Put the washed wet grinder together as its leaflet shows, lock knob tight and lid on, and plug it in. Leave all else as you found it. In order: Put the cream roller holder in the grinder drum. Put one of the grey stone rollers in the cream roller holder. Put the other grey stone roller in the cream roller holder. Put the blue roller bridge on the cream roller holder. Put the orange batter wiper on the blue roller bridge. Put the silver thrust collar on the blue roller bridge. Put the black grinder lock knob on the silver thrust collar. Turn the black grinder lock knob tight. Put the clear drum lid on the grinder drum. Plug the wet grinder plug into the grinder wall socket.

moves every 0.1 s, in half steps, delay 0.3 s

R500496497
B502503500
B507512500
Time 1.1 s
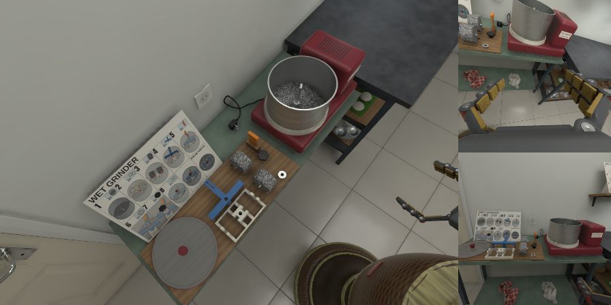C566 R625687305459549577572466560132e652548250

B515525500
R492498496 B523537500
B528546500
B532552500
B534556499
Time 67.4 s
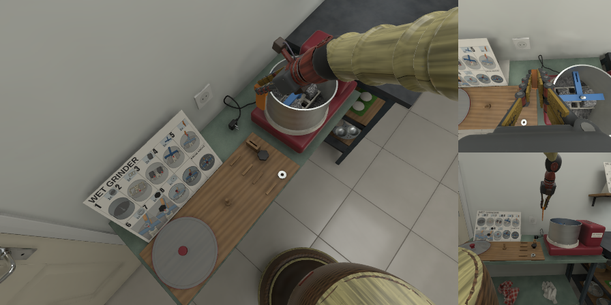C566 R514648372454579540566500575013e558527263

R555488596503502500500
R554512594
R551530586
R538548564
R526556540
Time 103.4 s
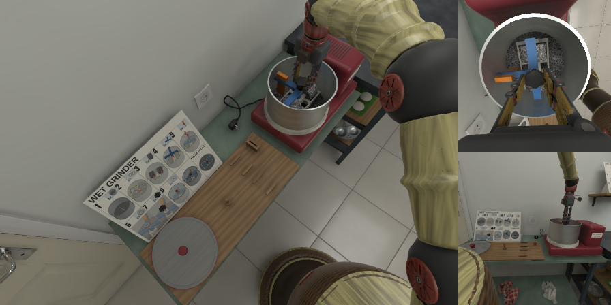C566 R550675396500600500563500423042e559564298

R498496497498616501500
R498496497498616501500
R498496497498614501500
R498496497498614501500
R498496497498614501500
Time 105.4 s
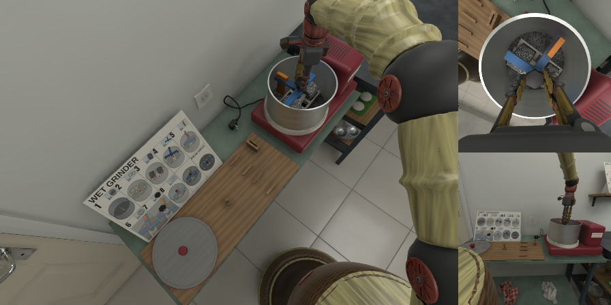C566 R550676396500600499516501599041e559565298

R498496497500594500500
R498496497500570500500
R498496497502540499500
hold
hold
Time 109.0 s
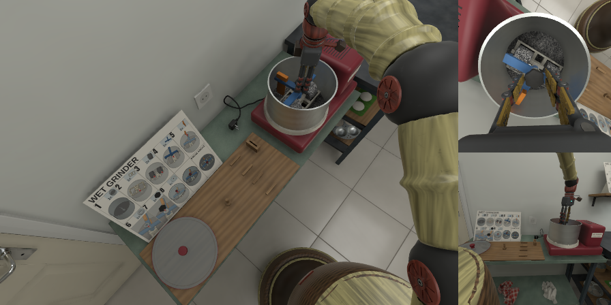C566 R550676396500600500495500400052e559565298

R500494497500386500500
R500496497500388500500
R498496497503406500500
R499496496501430502500
R499494496500462500500
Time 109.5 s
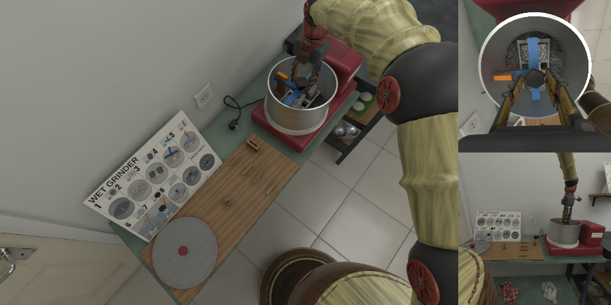C566 R550676396500600500581500441052e559565298

R500496497500486500500
Re497502510
hold
hold
hold
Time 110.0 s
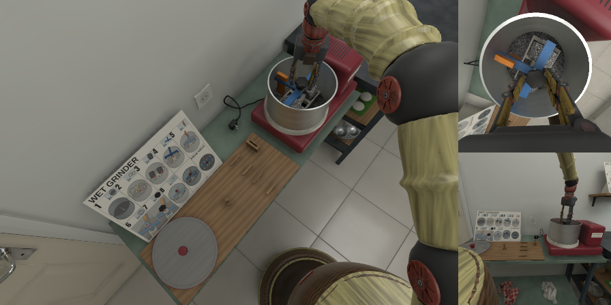C566 R550676396500600500598500480052e559565298

hold
hold
R501498494
hold
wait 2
R498496497500502500484
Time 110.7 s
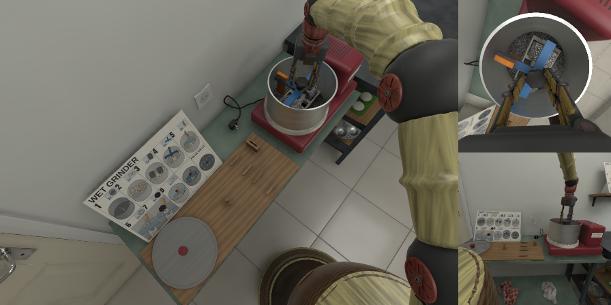C566 R550676396500600500598500480052e559564298

R498496497500504500500
R499496496500510500500
R500496497500518500500
R500496497500534500500
R500496497500554500500
R498496497500580500500
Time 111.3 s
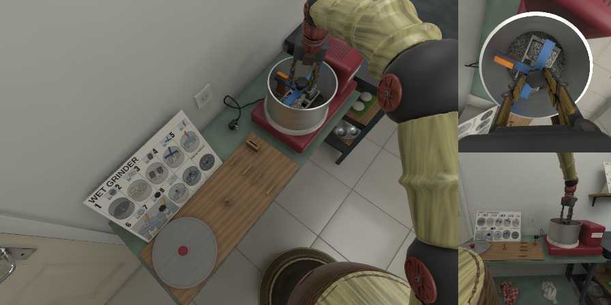C566 R549676395500600500597500477052e558564298

R498496497500600500500
R498496497500612500492
R498496497500614500500
R498496497500614500500
R497496495500614500500
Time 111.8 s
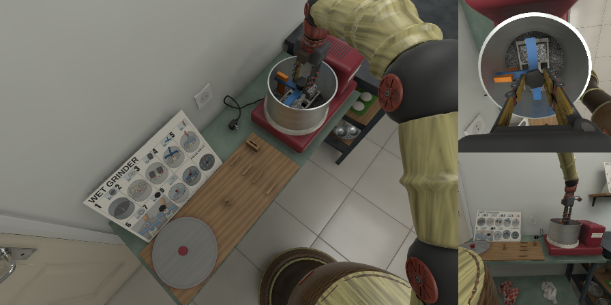C566 R550676396500600500564500423041e559565298

R497496495500616500500
R497496495500616500500
R498496494500614500500
R498496494498614501500
R498496494498614501500
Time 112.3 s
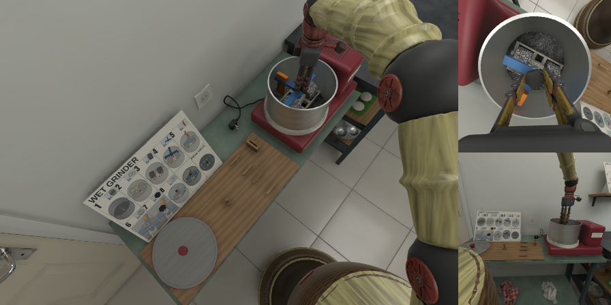C566 R550676396501600500469500405041e558565298

R497496495501614502500
R497496495501614502500
R497496495500616503500
R497496495498616501500
R497496495498614501500
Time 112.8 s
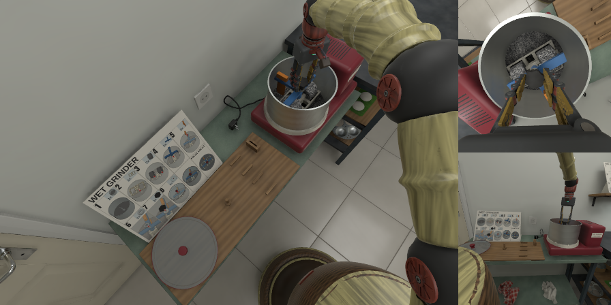C566 R550676396501600500404501473041e558565298

R497496495501614502500
R497496495501614502500
R497496495501614502500
R497496495501614502500
R497496495501616502500
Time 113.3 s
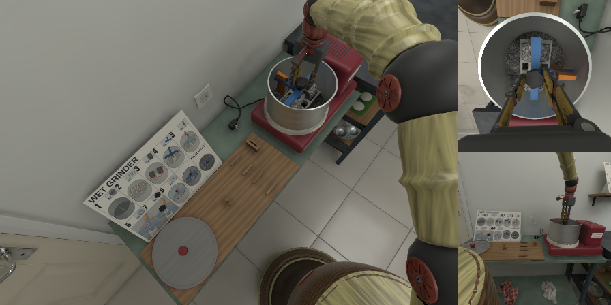C566 R550676396501600500426501567041e558565298

R497496495501616502500
R495496496501614502500
R495496496501614502500
R495496496501614502500
R495496496501612502500
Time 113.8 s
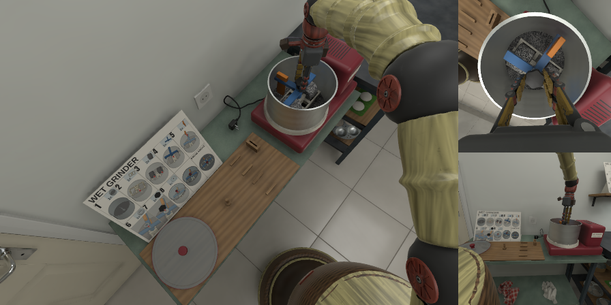C566 R550676396500600499506501600041e558565298

R495496496501594502500
R497496495501570502500
R497496495500538500500
R497496495500516500500
hold
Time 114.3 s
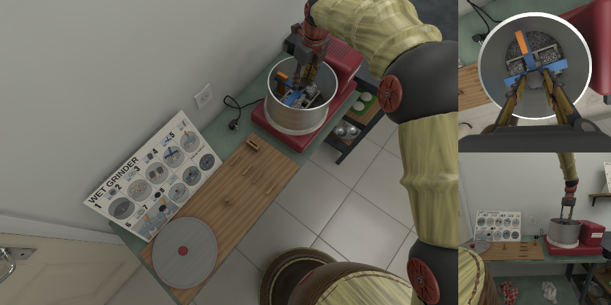C566 R550676395500600500587500548041e559565298

hold
R499496496500500500500
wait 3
R500496497500500500500
hold
hold
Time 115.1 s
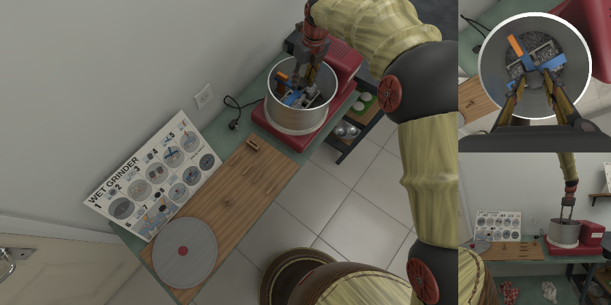C566 R550676395500600500593500537041e559565298

hold
R499496496500500500510
R498496497500496500500
R497496495500492500500
R497496495501486502500
R498496497501480502500
R500496497502466499500
R500496497502448499500
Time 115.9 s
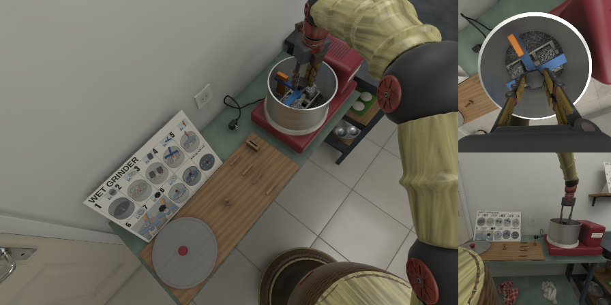C566 R550676395500600500592500539042e559565298

R499496496500420500500
R500494497500400500500
R500494497500388500500
R500496497500386500500
R499498496500386500500
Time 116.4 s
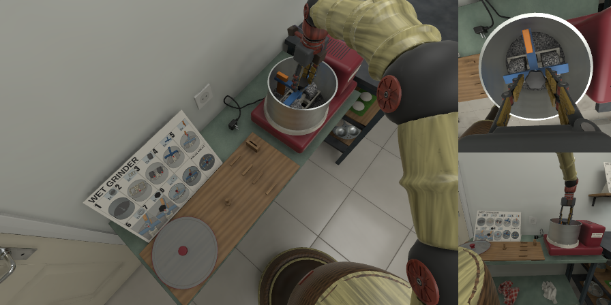C566 R550677395500600500571500571051e559565298

R500496497500386500500
R499496496500386500500
R500496497502386499500
R500496497502386499500
R500494497500386500500
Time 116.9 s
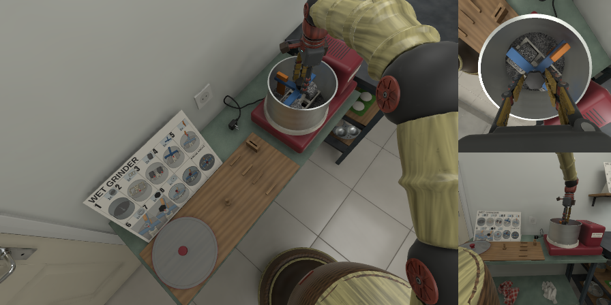C566 R550677395500600499480501598051e559566298

R499494496500386500500
R500496497500386500500
R500496497500386500500
R500496497500386500500
R499496496500386500500
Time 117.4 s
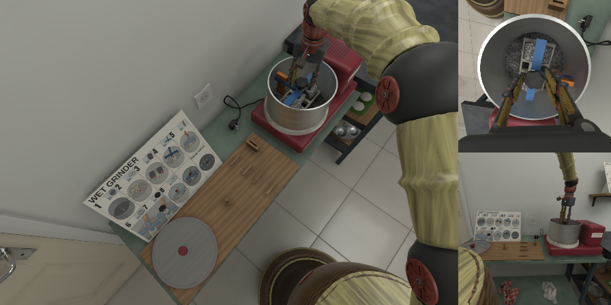C566 R550676395500600500407500537051e558565298

R499496496500386500500
R498496497500384500500
R499496498501384502500
R500496497503386500500
R502494496502386499500
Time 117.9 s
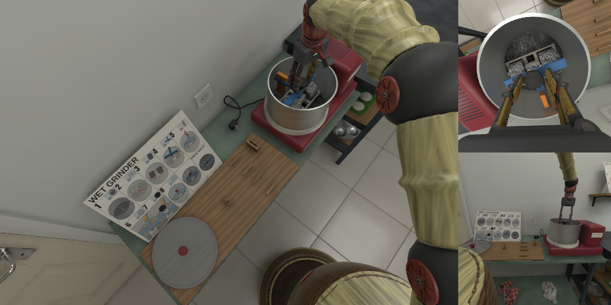C566 R550676395500600499419500442051e558566298

R499494496502386499500
R498496497500386500500
R500498497500386500500
R500496497500386500500
R500496497500386500500
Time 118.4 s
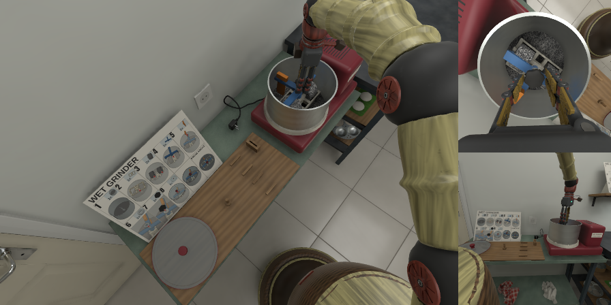C566 R550676395501600500495500400051e558565298

R499494496500390500500
R499496496500406500500
R499496496501430502500
R500496497501462502500
R500496497502486499500
